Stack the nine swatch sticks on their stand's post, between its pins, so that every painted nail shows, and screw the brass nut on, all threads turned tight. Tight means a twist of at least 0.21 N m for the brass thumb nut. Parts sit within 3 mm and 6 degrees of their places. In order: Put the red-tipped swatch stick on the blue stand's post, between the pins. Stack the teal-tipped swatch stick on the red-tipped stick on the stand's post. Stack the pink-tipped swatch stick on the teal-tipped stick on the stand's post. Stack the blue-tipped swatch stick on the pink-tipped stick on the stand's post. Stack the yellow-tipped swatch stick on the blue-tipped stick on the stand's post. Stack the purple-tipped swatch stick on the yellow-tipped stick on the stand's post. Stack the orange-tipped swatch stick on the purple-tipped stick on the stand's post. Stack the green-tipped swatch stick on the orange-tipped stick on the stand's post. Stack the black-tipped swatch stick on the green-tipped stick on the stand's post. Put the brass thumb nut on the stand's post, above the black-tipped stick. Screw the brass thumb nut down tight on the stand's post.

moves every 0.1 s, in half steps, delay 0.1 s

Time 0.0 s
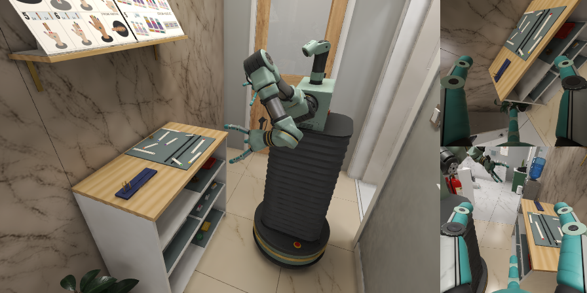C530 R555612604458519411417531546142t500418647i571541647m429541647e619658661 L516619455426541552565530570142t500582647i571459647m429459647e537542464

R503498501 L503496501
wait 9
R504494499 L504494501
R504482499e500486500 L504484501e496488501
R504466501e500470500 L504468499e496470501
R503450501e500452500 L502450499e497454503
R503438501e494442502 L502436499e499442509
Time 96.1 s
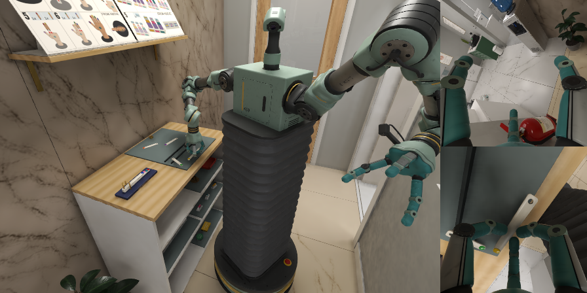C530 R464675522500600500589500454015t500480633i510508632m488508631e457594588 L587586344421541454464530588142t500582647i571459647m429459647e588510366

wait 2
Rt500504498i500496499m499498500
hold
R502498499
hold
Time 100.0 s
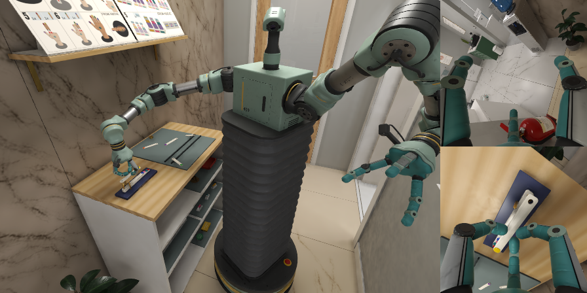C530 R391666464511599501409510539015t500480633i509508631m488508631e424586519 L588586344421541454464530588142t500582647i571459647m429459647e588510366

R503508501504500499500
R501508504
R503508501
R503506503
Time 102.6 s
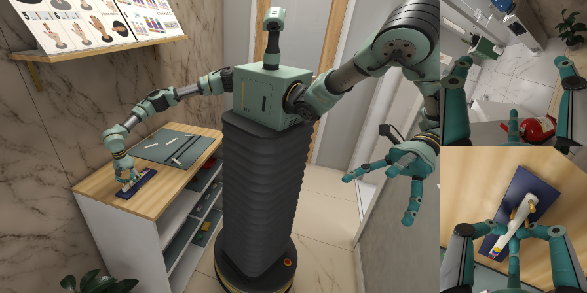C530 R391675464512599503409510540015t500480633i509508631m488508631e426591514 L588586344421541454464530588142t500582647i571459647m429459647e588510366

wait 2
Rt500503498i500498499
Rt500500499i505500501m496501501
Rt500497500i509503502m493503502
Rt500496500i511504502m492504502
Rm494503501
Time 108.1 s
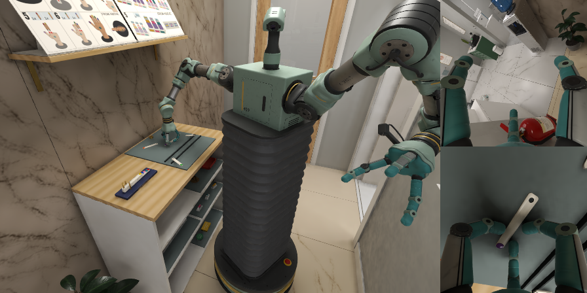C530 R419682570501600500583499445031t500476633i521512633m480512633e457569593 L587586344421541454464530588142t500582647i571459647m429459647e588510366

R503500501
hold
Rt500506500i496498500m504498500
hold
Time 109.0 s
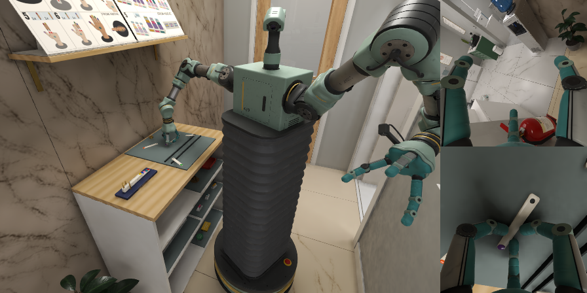C530 R419682570500600500583500445021t500481633i516509633m484509633e457569593 L587586344421541454464530588142t500582647i571459647m429459647e588510366

Rm505497500
hold
Rm504497500
Rm505496500
hold
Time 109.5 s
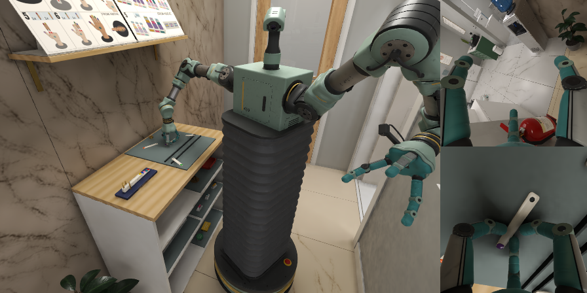C530 R419682569500600500583500445019t500479633i517510632m490507634e457569593 L588586344421541454464530588142t500582647i571459647m429459647e588510366

Rt500502500m501499499
Rt500504499i497498499m503497497
Rt500505498i496498498m504497496
R501496504
R503490501m503495497
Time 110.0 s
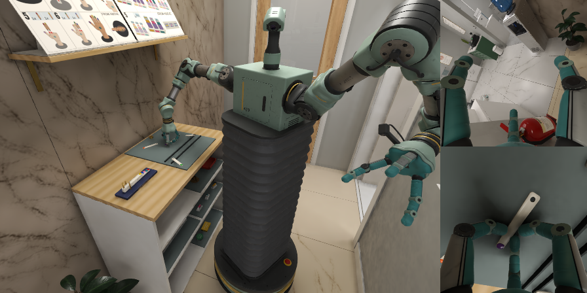C530 R419682570500600500583500445016t500480632i514509631m491508633e457569593 L587586344421541454464530588142t500582647i571459647m429459647e588510366

R503478501
R502468499
R502462499
R502464499
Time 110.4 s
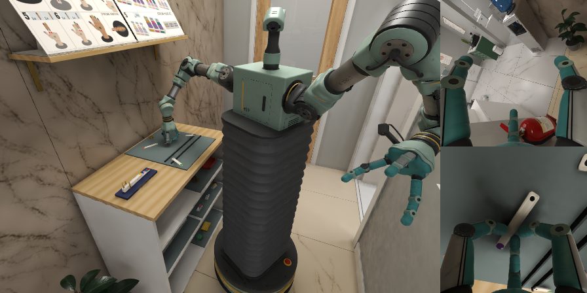C530 R419678570500600500583500445015t500480633i513508631m492508632e458566594 L587586344421541454464530588142t500582647i571459647m429459647e588510366

R502472499e512492510
R501480502
R502490499m500494498
hold
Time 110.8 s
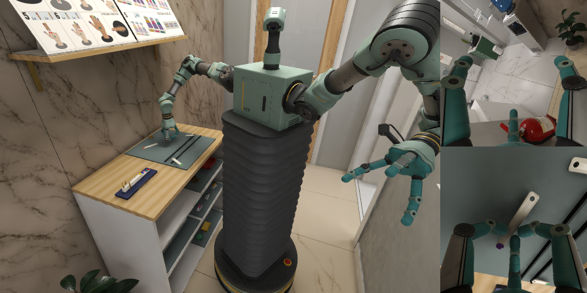C530 R419675570500600500583500445015t500480633i513508630m491507632e460565595 L587586344421541454464530588142t500582647i571459647m429459647e588510366

hold
hold
R501492496501496504500
R500488487503488508500
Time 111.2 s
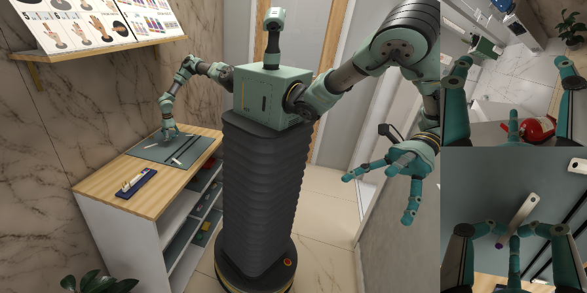C530 R419675570500600500584500445015t500480633i513508630m491507632e460565595 L587586344421541454464530588142t500582647i571459647m429459647e588510366

R495482468507470512500
R489480445510448516500
R482476415511424519500
R477476396514406522500
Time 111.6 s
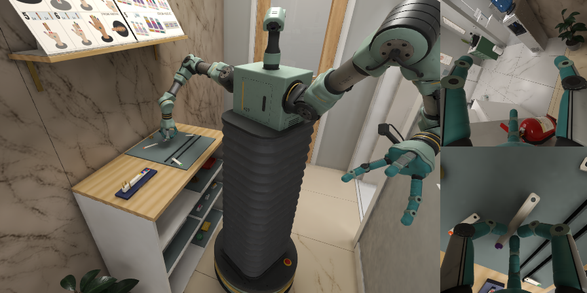C530 R416671559489599504596511476015t500480633i513508630m491507632e460565595 L587586344421541454464530588142t500582647i571459647m429459647e588510366

R473474382517394524500
R471476379519390523500
R471476377520388520500
R471478379521388518500
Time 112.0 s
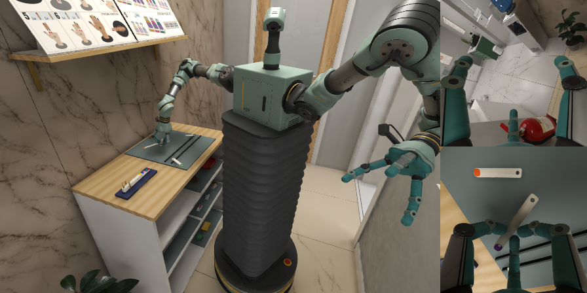C530 R411668541476597503592522533015t500480633i513508630m491507632e454571590 L587586344421541454464530588142t500582647i571459647m429459647e588510366

R471480377520388514500
R471480377520390510500
R469484377522390507500
R469486379521390505500
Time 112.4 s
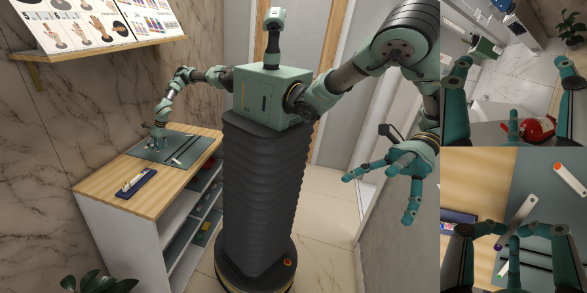C530 R405665517469595496543518589015t500480633i513508630m491507632e446580582 L587586344421541454464530588142t500582647i571459647m429459647e588510366

R469488379522388503500e448538425
R467488380521388499500e443528412
R467490378521388494500
R467492378522388490500
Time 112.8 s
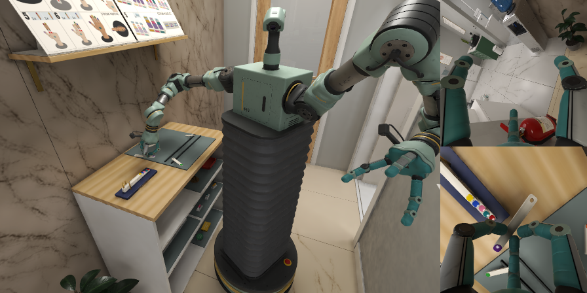C530 R400664498475596490487507599015t500480633i513508630m491507632e437586568 L587586344421541454464530588142t500582647i571459647m429459647e588510366

R466494376521386486500
R467496378520386484500
R469496384515392482500t500504497m501496499
R474496397513402483500
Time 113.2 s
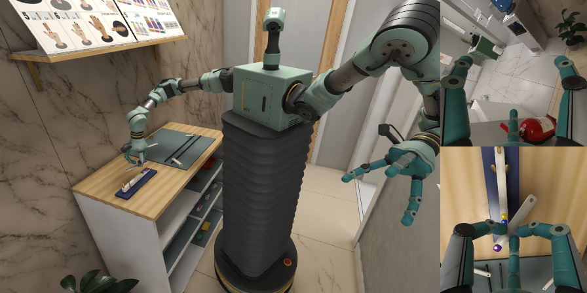C530 R394664475494599490424502565015t500480633i513508630m490507633e428587546 L587586344421541454464530588142t500582647i571459647m429459647e588510366

R478496421509424484500
R485498446506446487500
R492502471503470490500
R498506488502486495500
